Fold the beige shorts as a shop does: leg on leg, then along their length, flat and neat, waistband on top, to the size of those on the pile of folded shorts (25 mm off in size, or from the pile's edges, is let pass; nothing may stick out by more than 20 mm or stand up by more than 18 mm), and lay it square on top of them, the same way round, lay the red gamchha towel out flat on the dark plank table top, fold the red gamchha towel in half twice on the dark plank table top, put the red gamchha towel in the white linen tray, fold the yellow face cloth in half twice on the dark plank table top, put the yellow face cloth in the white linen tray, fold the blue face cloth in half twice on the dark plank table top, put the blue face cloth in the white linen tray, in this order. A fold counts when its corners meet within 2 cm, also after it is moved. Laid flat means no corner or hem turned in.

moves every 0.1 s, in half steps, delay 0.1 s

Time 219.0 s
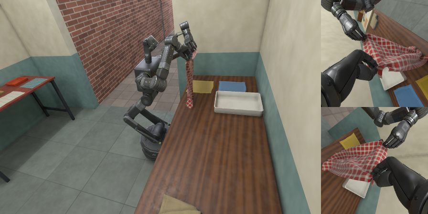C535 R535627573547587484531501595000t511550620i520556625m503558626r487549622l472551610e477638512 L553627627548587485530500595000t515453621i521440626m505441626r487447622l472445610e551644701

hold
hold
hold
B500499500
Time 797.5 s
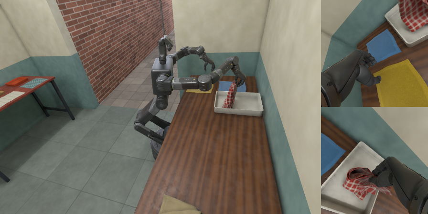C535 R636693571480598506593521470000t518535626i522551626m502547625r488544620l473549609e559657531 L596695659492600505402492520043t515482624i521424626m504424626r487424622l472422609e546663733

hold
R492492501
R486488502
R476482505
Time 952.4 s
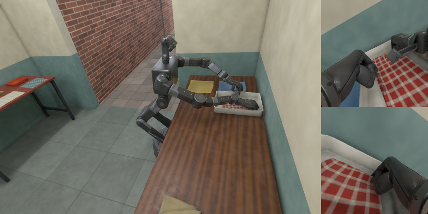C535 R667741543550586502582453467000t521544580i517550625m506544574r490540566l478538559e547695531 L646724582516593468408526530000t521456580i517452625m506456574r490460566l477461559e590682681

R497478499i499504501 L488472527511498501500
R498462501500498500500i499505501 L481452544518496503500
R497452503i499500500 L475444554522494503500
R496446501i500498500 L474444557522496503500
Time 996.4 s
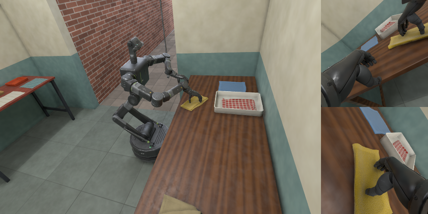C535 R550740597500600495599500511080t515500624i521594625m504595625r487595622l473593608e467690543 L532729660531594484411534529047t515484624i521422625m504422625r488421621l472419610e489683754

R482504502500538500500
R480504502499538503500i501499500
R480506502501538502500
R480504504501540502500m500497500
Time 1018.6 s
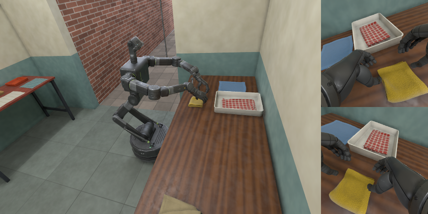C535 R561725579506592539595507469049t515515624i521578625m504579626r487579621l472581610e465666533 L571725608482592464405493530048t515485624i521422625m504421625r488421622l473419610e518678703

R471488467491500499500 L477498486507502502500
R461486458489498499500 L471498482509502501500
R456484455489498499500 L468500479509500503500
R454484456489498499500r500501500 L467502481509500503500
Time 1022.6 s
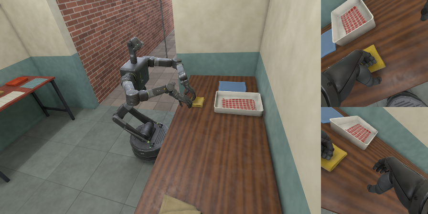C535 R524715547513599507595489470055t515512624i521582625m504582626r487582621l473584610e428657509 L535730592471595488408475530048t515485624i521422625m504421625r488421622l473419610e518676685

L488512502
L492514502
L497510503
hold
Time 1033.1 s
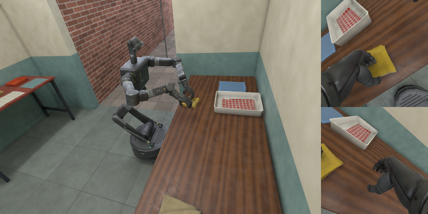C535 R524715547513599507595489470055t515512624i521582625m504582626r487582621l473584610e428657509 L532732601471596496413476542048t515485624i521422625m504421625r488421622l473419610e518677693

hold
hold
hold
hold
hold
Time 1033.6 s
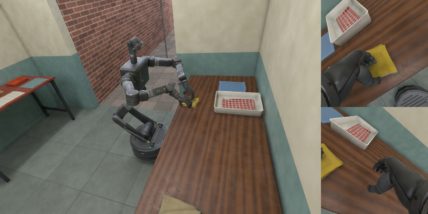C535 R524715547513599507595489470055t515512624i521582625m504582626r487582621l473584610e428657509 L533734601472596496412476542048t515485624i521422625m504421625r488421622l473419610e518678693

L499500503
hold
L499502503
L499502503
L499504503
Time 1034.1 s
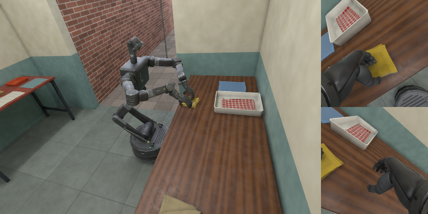C535 R524715547513599507595489470055t515512624i521582625m504582626r487582621l473584610e428657509 L533735601472596496412476542048t515485624i521422625m504421625r488421622l473419610e518678693

L499502503
L499502503
L499502503
L499504503
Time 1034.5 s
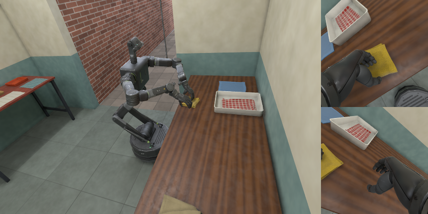C535 R524715547513599507595489470055t515512624i521582625m504582626r487582621l473584610e428657509 L533736601472596496412476542048t515485624i521422625m504421625r488421622l473419610e518679693

L499504503500502500500
L499504503
L499504503
L499498503
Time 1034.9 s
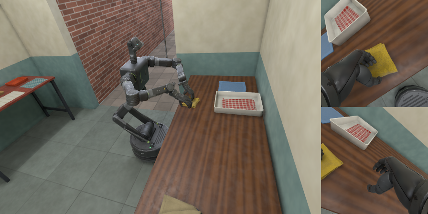C535 R524715547513599507595489470055t515512624i521582625m504582626r487582621l473584610e428657509 L533736601472596496413476543048t515485624i521422625m504421625r488421622l473419610e518679693

L499496503
Lr500499500
Li500499500
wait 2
L499500503m500500501
L499502503
L495504504500496500500r499499500
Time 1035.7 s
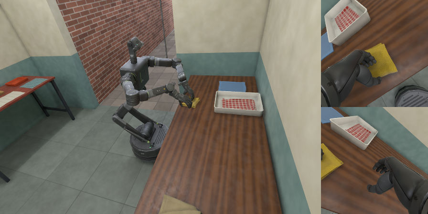C535 R524715547513599507595489470055t515512624i521582625m504582626r487582621l473584610e428657509 L533736601472596496413476543048t515485624i521421625m504421626r488421621l473419610e518679693

L489502506500494500500
L482500508500492500500
L474500510501490502500
L471502514501488502500
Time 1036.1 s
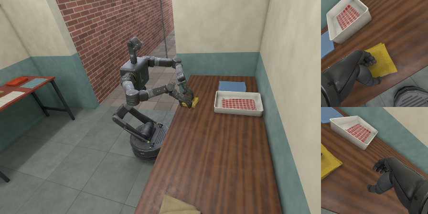C535 R524715547513599507595489470055t515512624i521582625m504582626r487582621l473584610e428657509 L531736602472596495411476539049t515485624i521421625m504421626r487420621l473419610e518679694

L466502513500486500500i499500500m500500499r500500501
L466502513500484500500
L466500513501484502500
L467500515501486502500
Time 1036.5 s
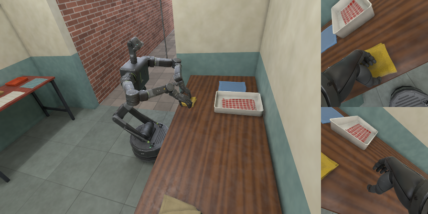C535 R524715547513599507595489470055t515512624i521582625m504582626r487582621l473584610e428657509 L525736604473596492408477530049t515485624i520421625m504421625r487420622l473419610e518680695

L469500514501486502500r501500500
L470502512501488502500i501501500
L476502510501490502500r500501499
L483500507
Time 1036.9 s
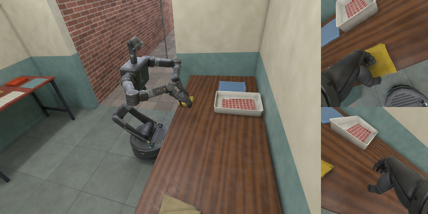C535 R524715547513599507595489470055t515512624i521582625m504582626r487582621l473584610e428657509 L520736606474596490405476522049t515485624i521421625m504421625r488420622l473419610e517682696

Li500500501m500501501
L497500503500498500500
hold
hold
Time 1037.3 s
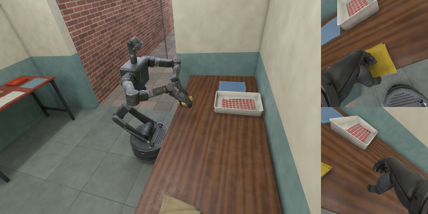C535 R524715547513599507595489470055t515512624i521582625m504582626r487582621l473584610e428657509 L519736606474596490405477520048t515485624i521422626m504421626r488421621l473419610e517682696

hold
L494502506i500500499r500500501
L491502511
L487502519i500499499e500496515
L485502526501498502500
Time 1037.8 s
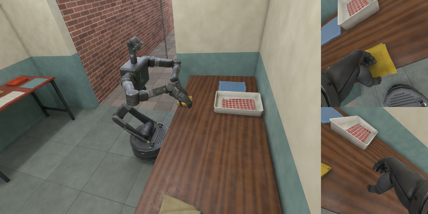C535 R524715547513599507595489470055t515512624i521582625m504582626r487582621l473584610e428657509 L518737607474596490405477520048t515485624i521422625m504421626r488420622l473419610e517682696

L484502528m499500500
L482502529501498502500
L485502524
L489502518
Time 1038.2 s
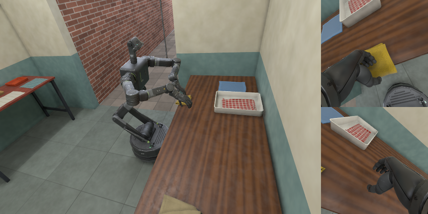C535 R524715547513599507595489470055t515512624i521582625m504582626r487582621l473584610e428657509 L515737612474596489405477519048t515485624i521421625m504422625r488421622l473419610e517682700

Li499499501
L496502508r500500499
hold
Lm500499500
hold
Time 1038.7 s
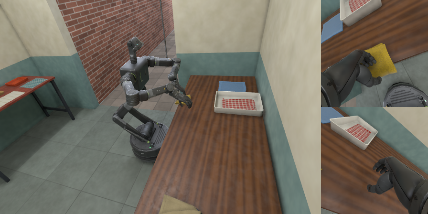C535 R524715547513599507595489470055t515512624i521582625m504582626r487582621l473584610e428657509 L515737613474596489405476519048t515485624i520421626m504421625r488421621l473419610e517682702

L497492503
L497476503r499500501
L495468504
L491476505497500497500i501500499
L489488504493502492500t500501500r500499500l500499500
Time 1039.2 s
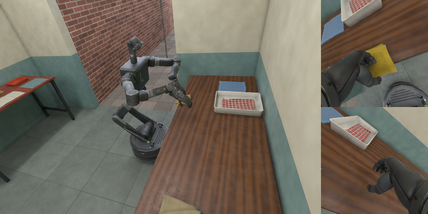C535 R524715547513599507595490470055t515512624i521582625m504582626r487582621l473584610e428657509 L514733614474596490405476519049t515485624i520421626m504421625r487420622l473419610e517680702

L487496504491506484500
L485498505487508479500t500502500i500498500m500499500l500498500
L485500505486510475500r501499500e495506518
L485500505483510472500t500502500m500498500r501498500l500498500e493512519
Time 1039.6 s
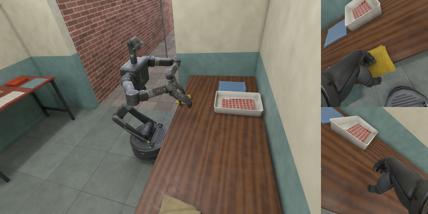C535 R524715547513599507595489470055t515512624i521582625m504582626r487582621l473584610e428657509 L512732614482597485404486523050t515486624i521420625m504421625r487420622l473418610e517681704

L484500503482510470500i500499500e495514516
L485502505483508472500t500502500i500499500m500498500
L485500505485506473500
L486502502486504475500i500499500r500499500l500499500
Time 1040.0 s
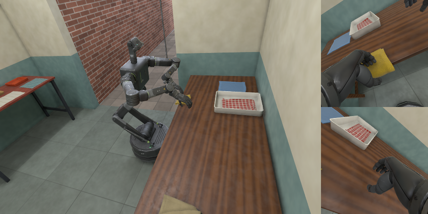C535 R524715547513599507595490470055t515512624i521582625m504582626r487582621l473584610e428657509 L510733614500597474405508529054t515488624i521419625m504419625r488418622l473416610e516684707

L488504502484504476500
L488508502484504478500t500501500i500499500m500499500
L488510502484502478500
L488510502484502478500i500499500r500499500e488528502
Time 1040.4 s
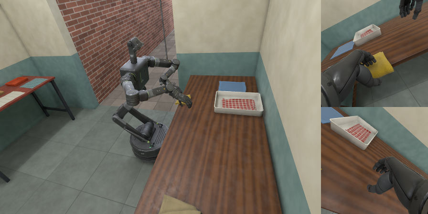C535 R524715547513599507595489470055t515512624i521582625m504582626r487582621l473584610e428657509 L508733614515592464408526530056t515489624i521418625m504418625r488417622l473414610e514689709

L489512499484502476500e488528502
L490512501486502475500e488530502
L490514501486502475500e485532500
L490514501486502475500t500501500i500499500m500499500r500499500l500499500e485532500
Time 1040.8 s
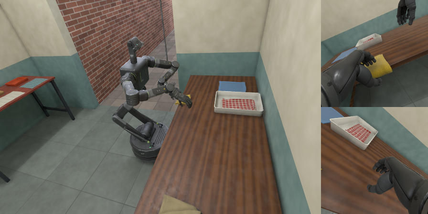C535 R524715547513599507595489470055t515512624i521582625m504582626r487582621l473584610e428657509 L507736613528585455414543528057t514489624i521417625m504417625r488416622l473414610e511695710

L490512501486502475500e485530499
L490512503488500475500e486530496
L491512505490500474500e487528494
L491514505489500472500e487528492
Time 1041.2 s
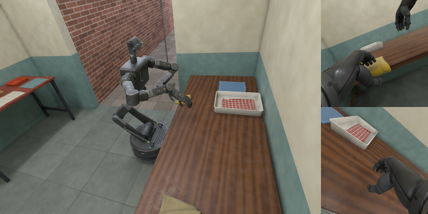C535 R524715547513599507595489470055t515512624i521582625m504582626r487582621l473584610e429657509 L506738613541574447424560524058t514490624i521416625m504416625r488416622l472413610e508701709

L491514505490500468500e486530490
L489514504489500466500e483530487
L489514504489500466500e480534490
L491516505489500466500e472540498
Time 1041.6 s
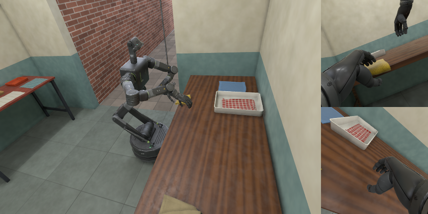C535 R524715547513599507595490470055t515512624i521582625m504582626r487582621l473584610e429657509 L505741613555560443438576520058t514490624i521416625m504416625r488415622l473413610e506707707

L491516505490500468500e466544507
L493514504490500470500e465542509
L492512502491500473500e472534505
L494508502493500479500
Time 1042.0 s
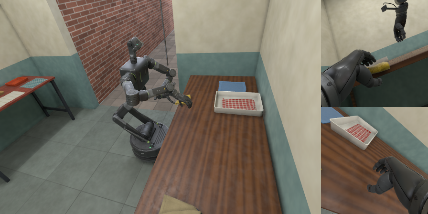C535 R524715547513599507595489470055t515512624i521582625m504582626r487582621l473584610e429657509 L504743614567542439456589514058t514490624i521416625m504416625r488415622l473413610e500715708

L497504503496500487500
L510502499498500492500
L531496492
L548492487
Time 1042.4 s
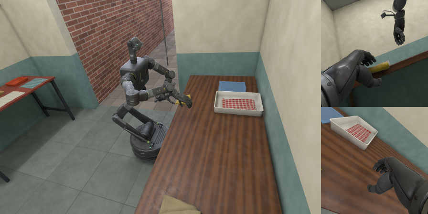C535 R524715547513599507595489470055t515512624i521582625m504582626r487582621l473584610e429657509 L504744614571533438466593511058t514490624i521416625m504416625r488415622l473413610e497718707

L552492485
L539494490
L520496496
hold
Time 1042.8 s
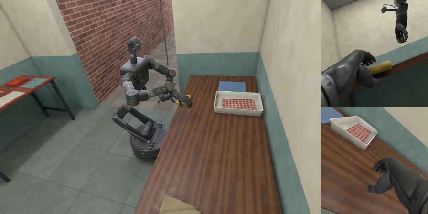C535 R524715547513599507595489470055t515512624i521582625m504582626r487582621l473584610e429657509 L513743611571533438467594511058t514490624i521416625m504416625r488415622l473413610e500715707

hold
Lt501499500i500501500r500502500l500501500
Lm500501500l500500499
Lt500497500i500503500m500503500r500502500l500501500
L497498503t500496500m500501500r500503500l500504500
L494498502t501487499i500507500m501503499r500506500l500507500e503496495
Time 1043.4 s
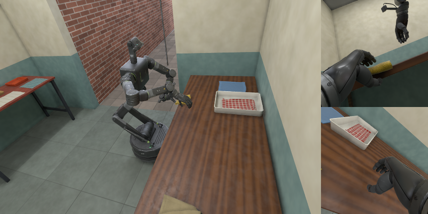C535 R524715547513599507595489470055t515512624i521582625m504582626r487582621l473584610e429657509 L513743610571533438466594511056t515489624i521418625m504417625r488417622l473414609e500715707

Lt500496500i500504500m500505500r500504500l500504500
L496498501t500497500i500505500m500505500r500505500l500504500
L497498503t499499500i500504500m500504500r500504500l500504500
L497498503t500497500i500504500m500505500r500505500
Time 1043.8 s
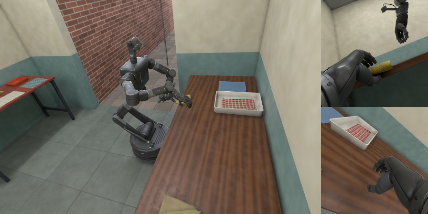C535 R524715547513599507595489470055t515512624i521582625m504582626r487582621l473584610e429657509 L513743610571533438466594511043t515481624i521423625m504422625r488423622l473421609e500715706

L497498503499500498500t500497500i500504500m500505500r500504500l500504500
L497498503t500497500i500504500m500504500r500505500l500504500
L494498502t500497500i500504500m500505500r500505500l500504500
Lt500497500i500504500m500505500r500505500l500505500
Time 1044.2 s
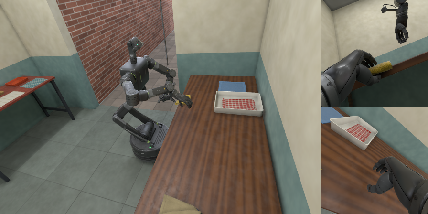C535 R524715547513599507595489470055t515512624i521582625m504582626r487582621l473584610e429657509 L512743611571532438467594510035t515478624i521429625m504428625r488429622l472426609e500715706

Lt500497500i500504500m500505500r500504500l500505500
L497498503t500494500i500504500m500505500r500506500l500505500
L495498504t500496500i500504500m500505500l500505500
L495500504t500495500i500504500m500505500r500506499l500506500
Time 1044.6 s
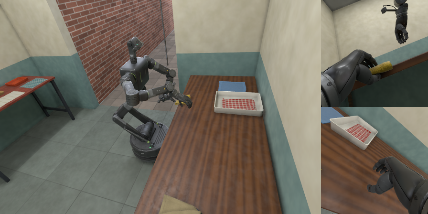C535 R524715547513599507595489470055t515512624i521582625m504582626r487582621l473584610e429657509 L512743611571532438467594510025t515474624i521434625m504434625r488434622l472432609e500715706

Li500504500m500505500r500505499l500505500
L496500501t499496500i500504500m500506500r500506499l500506500
L494500502t499496500i500505500m500506499r500506500
L495500504500502500500t500496500i500505500m500506499
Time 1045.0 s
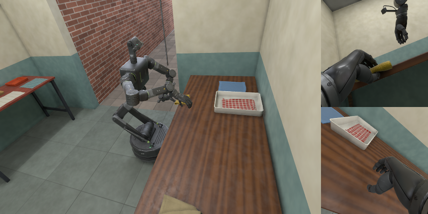C535 R524715547513599507595489470055t515512624i521582625m504582626r487582621l473584610e429657509 L511743611572532438467594510016t515470624i521438625m504438626r488438622l472438610e500715706

Lt500495500i500505500
L499502503t500494500
Lt500493498i499506498r500506499l501504499
Lt502480492i499513495m501509496r500510499l501508499
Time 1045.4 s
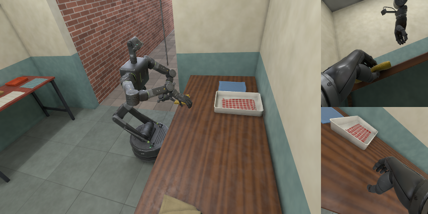C535 R524715547513599507595489470055t515512624i521582625m504582626r487582621l473584610e429657509 L511743611571531437468594511012t515467625i521440626m504440627r487440623l472440610e500715706

Lt504468486i499520492m501513495r501508497
Lt504466483i499522491m501514494r501510496
Ll501503499
Lt503468484r501508497l501503499
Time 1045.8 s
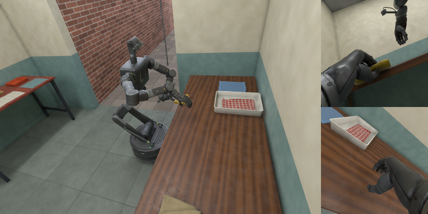C535 R524715547513599507595489470055t515512624i521582625m504582626r487582621l473584610e429657509 L511742611571531437468594511006t516463624i523442626m504441627r487442623l472445610e500715706

L497506503
Lt503468484m501514494
hold
hold
Lt503467484
hold
Li496522490
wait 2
L499504503501498508500
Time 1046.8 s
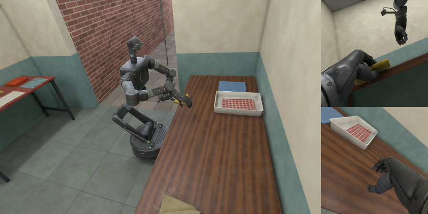C535 R524715547513599507595489470055t515512624i521582625m504582626r487582621l473584610e429657509 L511742611571531437469594511005t516462624i522441626m505441627r487443623l472446609e500715706

L498502501502498514500i498523490
L500498500504498520500
L502496499506500525500
L503494501507500529500
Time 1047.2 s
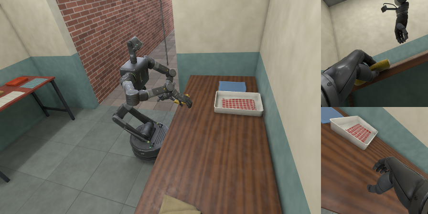C535 R524715547513599507595489470055t515512624i521582625m504582626r487582621l473584610e429657509 L511742611569538439461591512005t515462624i520441626m505441627r487443623l472446609e500714707

L504494501509498529500e512482511
L504492499509498529500
L504492499507500529500
L503492501507500529500r501507497
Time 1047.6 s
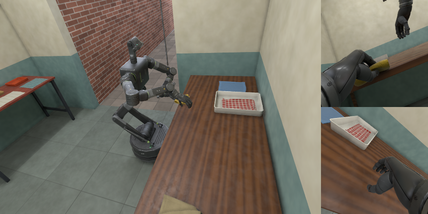C535 R524715547513599507595489470055t515512624i521582625m504582626r487582621l473584610e429657509 L512740610561553442445582517005t515462624i520442626m505442627r487444623l472447609e502711710

L504492501507500529500
L504492501509500529500e514478504
L504492501509500529500e516476503
L504492501509500527500m500513494e514478504
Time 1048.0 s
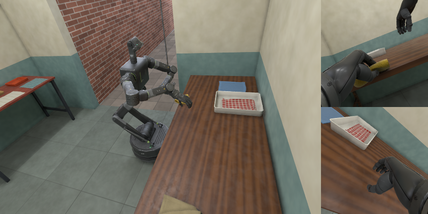C535 R524715547513599507595489470055t515512624i521582625m504582626r487582621l473584610e429657509 L512739610550567445431569522005t515463624i520442626m505443626r487445622l473448609e504707712

L504492501507500527500e511478503
L504492501507500523500t505466483
L503494501506500517500i500523490
hold
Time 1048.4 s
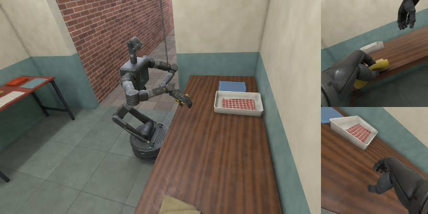C535 R524715547513599507595489470055t515512624i521582625m504582626r487582621l473584610e428657509 L513738610538577449421556525005t515463624i520442626m504443626r488447621l473448609e507703712

hold
L498498501
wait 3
L501496502500498506500
L504494501502500512500
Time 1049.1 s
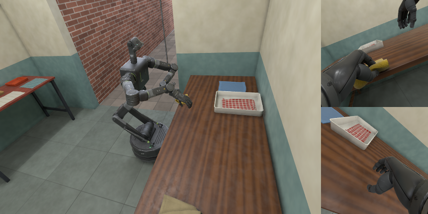C535 R524715547513599507595489470055t515512624i521582625m504582626r487582621l473584610e428657509 L513738610537578449420554526005t514463624i518442626m504444626r488447621l473448609e507702712

L508490499506500517500
L510488497506500519500
L510486497507500523500
L510486497505500523500
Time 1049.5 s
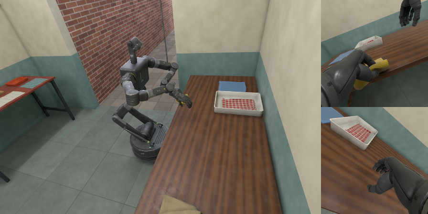C535 R524715547513599507595489470055t515512624i521582625m504582626r487582621l473584610e429657509 L514737610527583452414544527005t514463624i518442626m504444626r488448621l473448609e509699713

L510488499505500523500e515468500
L510490499507500523500
L512490498507500523500
L512492498507500523500
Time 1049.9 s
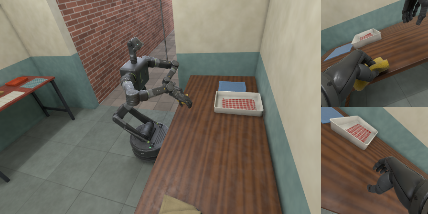C535 R524715547513599507595489470055t515512624i521582625m504582626r487582621l473584610e428657509 L516735609513589456409528529004t514463624i518442626m504444626r488448621l473448609e511693713

L512492498507500523500
L512492498507500523500
L512494498507500523500
L512494498507500523500m501512494
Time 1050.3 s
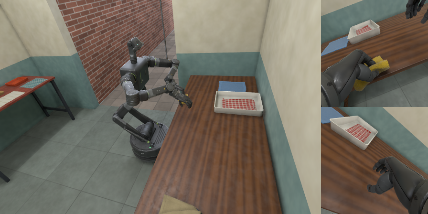C535 R524715547513599507595489470055t515512624i521582625m504582626r487582621l473584610e428657509 L518734608499592461405512530004t514463624i518442626m504444626r488448621l473448609e513689712

L510496497506500519500
L506496498504498513500
L503498501
L501496502501500502500
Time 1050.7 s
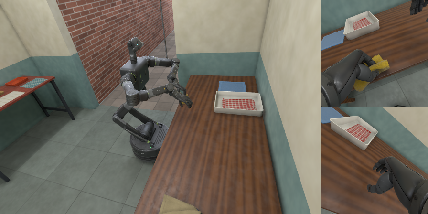C535 R524715547513599507595489470055t515512624i521582625m504582626r487582621l473584610e428657509 L519734608489593464405500530004t514463624i518442626m505444626r488448621l473448609e514686711

Le502492499
hold
hold
hold
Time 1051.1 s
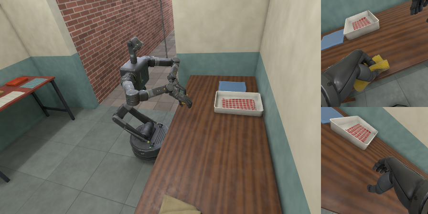C535 R524715547513599507595489470055t515512624i521582625m504582626r487582621l473584610e428657509 L519734608488593465405499530004t514463624i518442626m505444626r488448621l473448609e515684711

R499498504500494500500
R500498506497488499500t500501500m500499500r500499500l500499500 L499498503500502500500
R501500510497482499500t500505500i500497500m500498500 L501498502
R502502514497476499500t500502500i500498500r500498500 L503498501500504500500
R503502516497472499500t500504500i500498500l500499500 L503498501500504500500
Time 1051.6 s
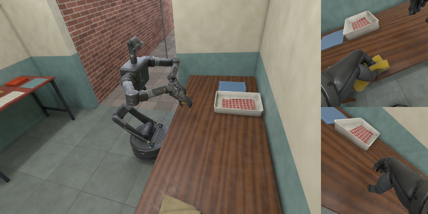C535 R525715548513599507597489477053t515514625i521581625m504581626r487581621l473583610e428657509 L520734608488593465405500531004t514463624i518442626m505444626r488448621l473448609e515684711

R503502516497472497500t500499500r500498500 L503498501500504500500
R501502516497472497500t500504500i500497500m500498500l500498500 L501498502500504500500
R502504518497472497500t500501500i500498500m500497500r500498500 L501498502500504500500
R502504520497472499500t500504500i500498500m500498500l500498500 L501498502500504500500
